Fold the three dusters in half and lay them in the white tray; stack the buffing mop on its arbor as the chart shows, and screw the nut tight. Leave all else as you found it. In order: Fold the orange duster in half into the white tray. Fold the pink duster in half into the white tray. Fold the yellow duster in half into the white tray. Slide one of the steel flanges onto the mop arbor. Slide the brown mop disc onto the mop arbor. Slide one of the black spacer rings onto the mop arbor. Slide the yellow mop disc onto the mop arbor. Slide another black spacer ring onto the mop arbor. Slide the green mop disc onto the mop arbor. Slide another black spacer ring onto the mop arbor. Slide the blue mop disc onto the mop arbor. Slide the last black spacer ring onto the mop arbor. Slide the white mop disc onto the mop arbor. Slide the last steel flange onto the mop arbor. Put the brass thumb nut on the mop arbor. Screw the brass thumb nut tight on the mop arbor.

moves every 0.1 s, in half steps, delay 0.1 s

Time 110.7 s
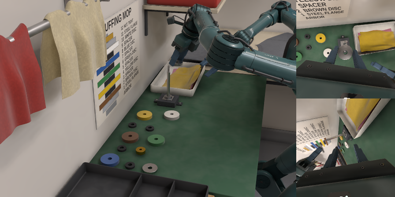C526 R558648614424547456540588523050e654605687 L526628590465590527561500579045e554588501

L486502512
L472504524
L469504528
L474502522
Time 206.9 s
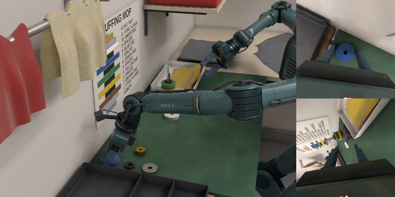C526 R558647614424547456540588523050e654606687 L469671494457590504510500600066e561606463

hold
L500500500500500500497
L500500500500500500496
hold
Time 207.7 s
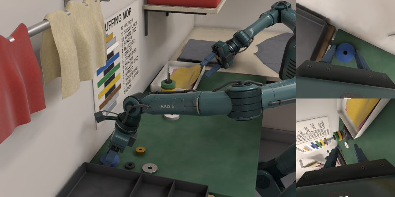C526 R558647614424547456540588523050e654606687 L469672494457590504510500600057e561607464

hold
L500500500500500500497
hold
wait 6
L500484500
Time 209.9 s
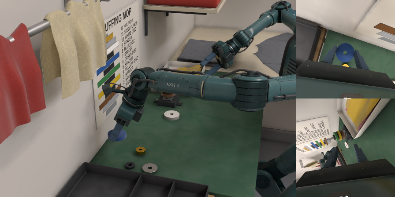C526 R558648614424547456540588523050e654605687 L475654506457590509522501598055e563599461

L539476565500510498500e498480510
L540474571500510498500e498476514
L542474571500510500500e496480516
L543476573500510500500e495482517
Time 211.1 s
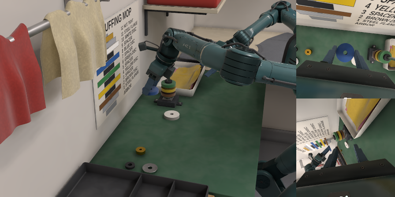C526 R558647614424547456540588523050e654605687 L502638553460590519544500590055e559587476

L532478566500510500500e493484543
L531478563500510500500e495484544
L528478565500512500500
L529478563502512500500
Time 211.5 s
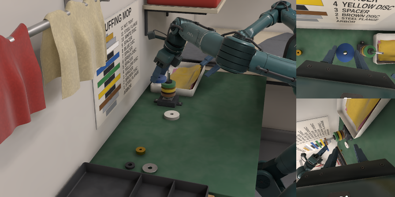C526 R558647614424547456540588523050e654605687 L509633568462590522550500586055e558583486

L527480563500512500500
L525484561500512500500
L523490558500512500500
L518494553502508500500e502492543
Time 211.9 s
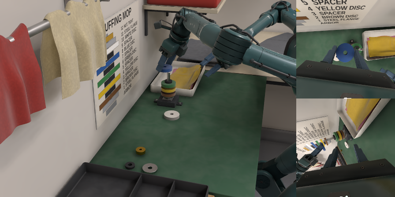C526 R558647614424547456540588523050e654605687 L515629581464590525558500581055e557581496

L512500550
L507502544
L505506533
L503508519500500500500
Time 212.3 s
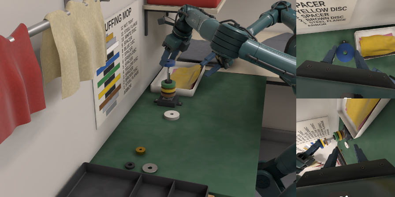C526 R558647614424547456540588523050e654605687 L518629592465590527561500579055e557581505

L503510509
hold
hold
hold
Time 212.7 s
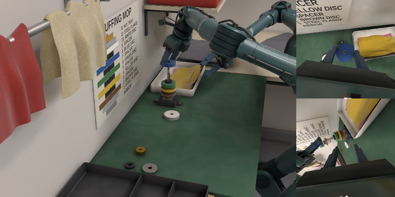C526 R558647614424547456540588523050e654605687 L519630595465590527561500579055e557581507

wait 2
L500504500
L500508500
L500512500
L500514500
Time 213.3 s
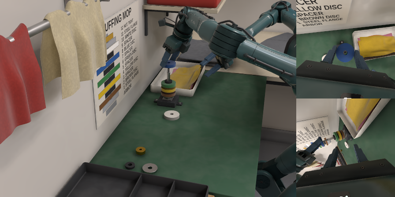C526 R558647614424547456540588523050e654605687 L519631595465590527561500579055e557582507

L500518500
L500520500
L500520500
L500518500
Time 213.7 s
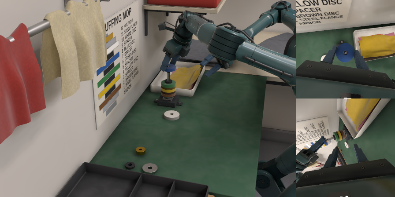C526 R558647614424547456540588523050e654605687 L519635595465590527561500579055e556583507

L500514500
L500512500
L500508500
L500508500
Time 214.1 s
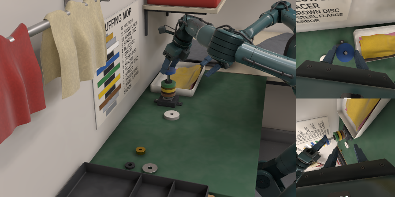C526 R558647614424547456540588523050e654605687 L519638595465590527561500579055e556585507

L500508500e502496502
L500504500
hold
hold
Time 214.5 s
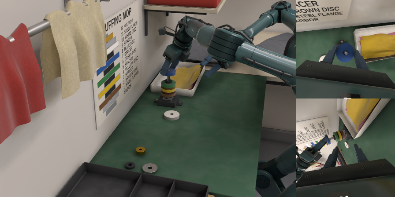C526 R558647614424547456540588523050e654605687 L519639595465590527561500579055e556585507

L500510500
L500522500
L500524498
L500520500
L500516500
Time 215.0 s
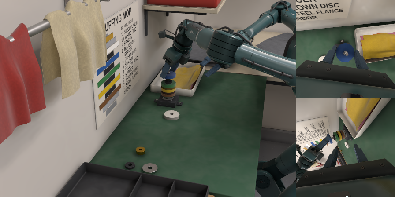C526 R558647614424547456540588523050e654605687 L519643595465590527561500579055e555586507

L500514500
L500510500
L500508500
L500506500
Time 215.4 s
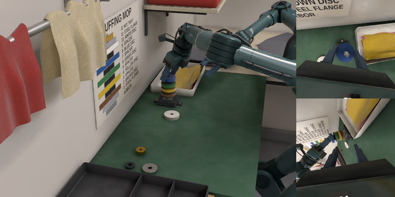C526 R558647614424547456540588523050e654605687 L519646595465590527561500579055e555588507

L500504500
hold
hold
hold
L500500500500500500518
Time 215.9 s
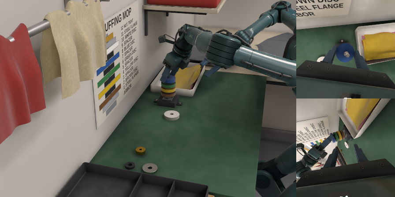C526 R558647614424547456540588523050e654605687 L519647595465590527561500579055e555588508

hold
hold
hold
hold
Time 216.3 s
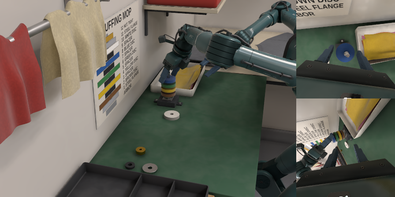C526 R558647614424547456540588523050e654605687 L519647595465590527561500579073e555588508

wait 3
L505488495
L512478490
L525470484
L538470476e510468473
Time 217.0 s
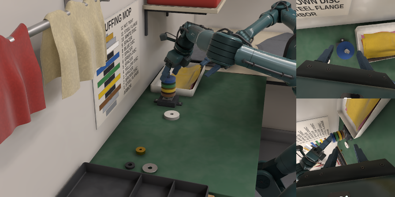C526 R558647614424547456540588523050e654605687 L521644594465590527561500579073e555587506

L541472470e511468467
L533480467498498500497e507482465
L512492461498492498496e503494466
L491502456500488498500e503498466
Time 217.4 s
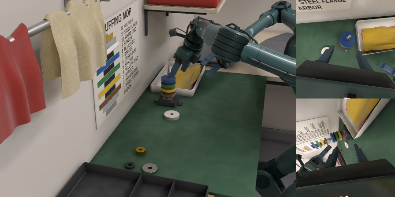C526 R558647614424547455540588523050e654605687 L528638587465590526560500580069e557581499

L478510446500484500497
L473514437500484500500
L472514433500484500497
L472516433498484500500
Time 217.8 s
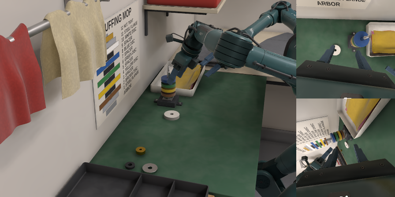C526 R558647614424547455540588523050e654606687 L524640575462590523551500586063e557582490

L472516435498486500497e507506455
L473516437500490500500e509506453
L473514437500492500497
L472516435500494500500
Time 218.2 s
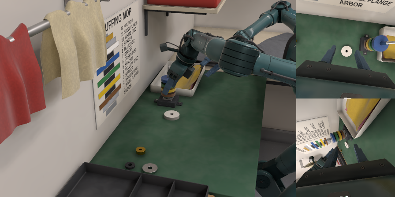C526 R558647614424547456540588523050e654605687 L517644561460590519542500591057e559584480

L470518431500494500497
L469518428500492500500
L467520428500492500497e517516456
L467520428500492500500e519514458
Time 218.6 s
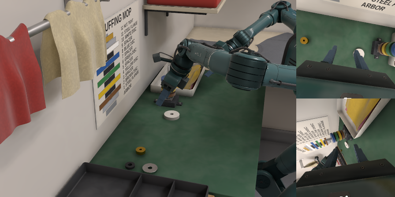C526 R558647614424547456540588523050e654605687 L511648545459590517537500593051e562588469

L467520426500492500497e519518458
L465520426500492500500e518520460
L467520428500492500497e518520464
L467520428500492500500e517520466
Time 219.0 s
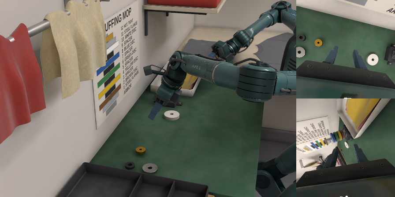C526 R558647614424547456540588523050e654605687 L503652529458590514532500595045e566592459

L467520428500492500500e516514472
L466522430500492500500e516516474
L468520432500492500500e514518478
L472518435498492500500e511512483
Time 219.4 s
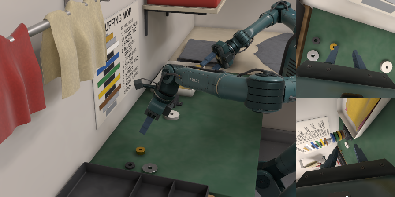C526 R558648614424547456540588523050e654605687 L496657514458590512526499596045e570596453

L473516439500492500500
L474516445500492502500
L476516448500494502500
L477516452500494500500
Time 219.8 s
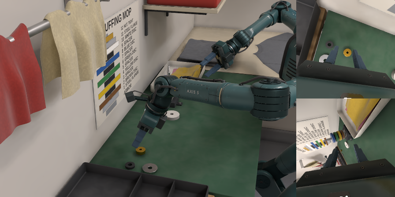C526 R558647614424547456540588523050e654605687 L490660501457590509521500598045e572599449

L478512456500492500500
L481510463500492500500
L484508469500492500500
L488508474500492500500
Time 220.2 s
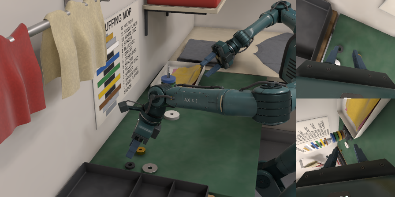C526 R558647614424547456540588523050e654605687 L486663492457590507515500599045e573601448

L493506483500492500500
L496504489498492500500
hold
hold
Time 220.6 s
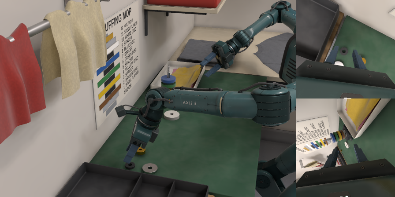C526 R558647614424547456540588523050e654605687 L485664488457590504510500600045e573602448

L500500500
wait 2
L500510500
L500522498502500500497
L500526498
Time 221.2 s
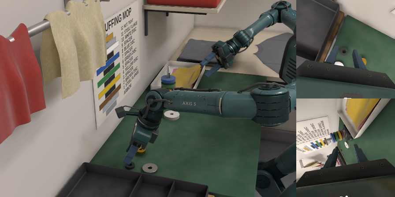C526 R558647614424547456540588523050e654605687 L485666488457590504510500600045e572602448

L500522498
L500520498
L498516500500500500497
L500514500
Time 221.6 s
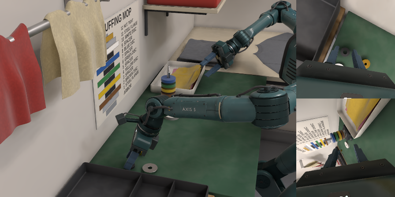C526 R558647614424547456540588523050e654605687 L485671488457590505510499600039e572604448

L500510500e497496504
hold
hold
hold
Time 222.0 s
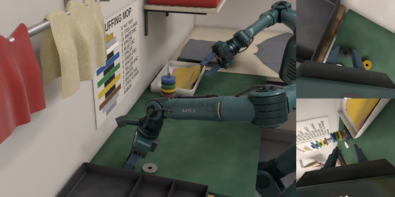C526 R558647614424547456540588523050e654606687 L485672488457590505510500600039e572603449

L500500500500500502497
hold
L500500500500500500500
L500500500500500500497
hold
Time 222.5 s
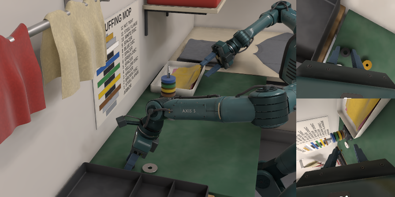C526 R558647614424547456540588523050e654605687 L485672488456590504510500600036e572603449

L500500500500500500497
hold
L500500500500500500497
hold
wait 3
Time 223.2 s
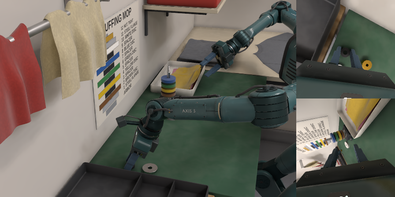C526 R558647614424547456540588523050e654606687 L485672488456590504510500600029e572603449

L500486500
L500470500
L500464500
L502468500
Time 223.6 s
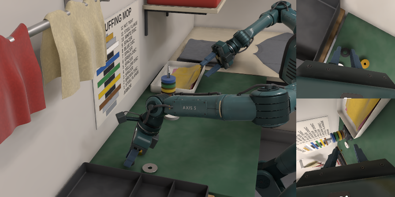C526 R558647614424547456540588523050e654606687 L485668488456590504510500600029e572603448

L501468506500504498500
L504470511500508498500
L507470519500510500500
L510472530500510500500
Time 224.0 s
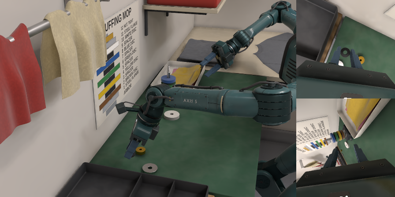C526 R558647614424547456540588523050e654606687 L485661489457590506514500599029e573601448

L512472538500510500500
L517472547500510500500e497482508
L520472554500510500500
L523474560500510500500
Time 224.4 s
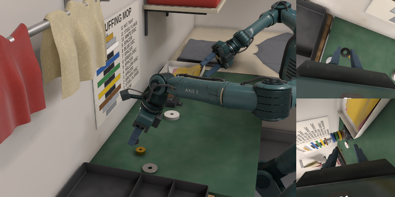C526 R558647614424547456540588523050e654605687 L488655498457590509521500598029e573598449

L522474566500510500500
L524474570500510500500
L527476575500510500500
L528474579500510500500e483476530
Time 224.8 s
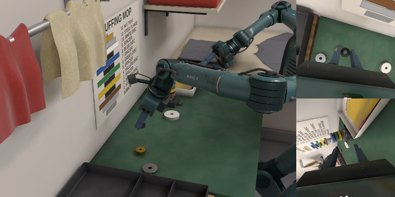C526 R558647614424547456540588523050e654605687 L494649513458590513528500596029e570595452

L528474581500510500500e480472537
L528476581500510500500e480476539
L530478583500512498500e479478543
L530476583500512498500
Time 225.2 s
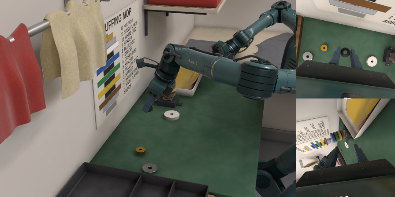C526 R558647614424547456540588523050e654605687 L500644531459590516536500593029e566590460

L528476583500510500500
L528478581500510500500
L526478579500510500500
L527478577500510500500e488478553
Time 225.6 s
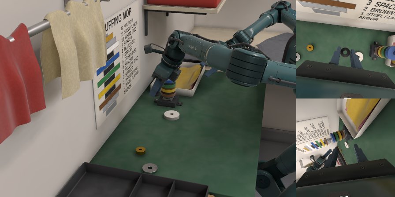C526 R558647614424547456540588523050e654605687 L506639549461590519543500590029e562586470

L525480573502510500500e490478551
L522478570502510500500
L520478568500510500500
L520478568500512500500
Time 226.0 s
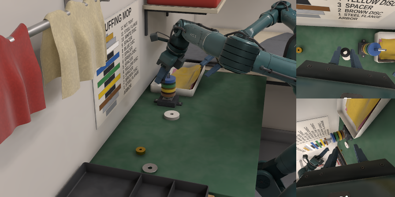C526 R558647614424547456540588523050e654605687 L511634565462590522550500587029e559582481

L520478566500512500500
L519478564500512500500e498486550
L517482563500512500500e500488551
L513488559502512502500e499494546
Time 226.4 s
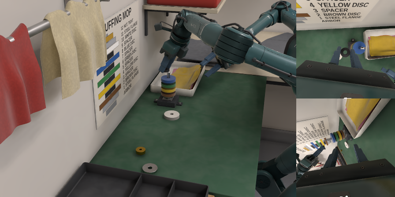C526 R558647614424547456540588523050e654605687 L515629579464590525557500582029e558580493

L514496555
L512500552
L507504544500500500500
L505506533
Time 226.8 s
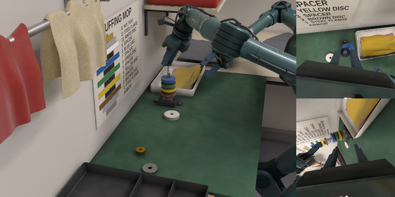C526 R558647614424547456540588523050e654605687 L518629591465590527561500579029e558579503

L503510519
L503510509
hold
L500502500
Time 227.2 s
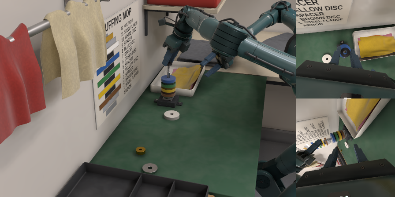C526 R558647614424547456540588523050e654605687 L519631595465590527561500579029e557580507

hold
hold
L500500500
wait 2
L502502500
L502506500
L500512500
L500516500
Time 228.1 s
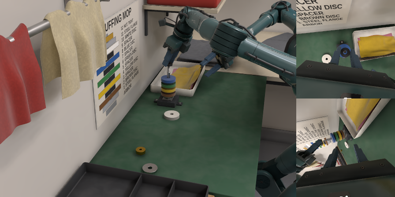C526 R558647614424547456540588523050e654605687 L519631595465590527561500579029e557581507

L500520500
L500520500
L500520500
L500518500e500500502
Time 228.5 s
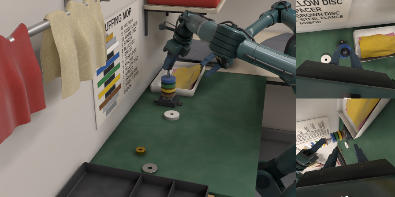C526 R558647614424547456540588523050e654605687 L519635595465590527561500579029e557582507

L500514500
L500510500
L500508500
L500508500
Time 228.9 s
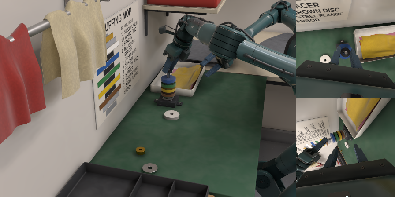C526 R558647614424547456540588523050e654605687 L519638595465590527561500579029e556583507

L500506500
L500504500
hold
hold
